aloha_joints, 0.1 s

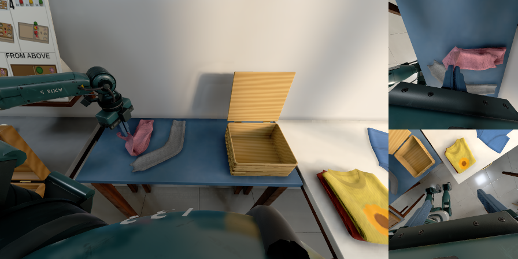R joints -14 137 45 85 -44 111 -151, 371 -309 513, 0 0 -100, 0 -100 0, 110. L joints 97 85 -109 111 -93 79 -61, 369 420 108, 0 0 -100, 100 4 0, 4. Torso joints 402. Base. Head 23 46. Camera 104 31 531, 64 27 -72, 39 -92 0
[1.692, 1.478, -1.899, 1.940, -1.629, 1.375, -1.062, 0.03, -0.252, 2.392, 0.783, 1.480, -0.760, 1.930, -2.637, 1.00, 0.402, 0.000, 0.000, 0.000, 0.398, 0.801]

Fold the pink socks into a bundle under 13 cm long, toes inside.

[1.744, 1.350, -1.998, 1.815, -1.597, 1.307, -0.909, 0.00, -0.252, 2.393, 0.779, 1.480, -0.758, 1.927, -2.638, 1.00, 0.402, 0.000, 0.000, 0.000, 0.396, 0.800]
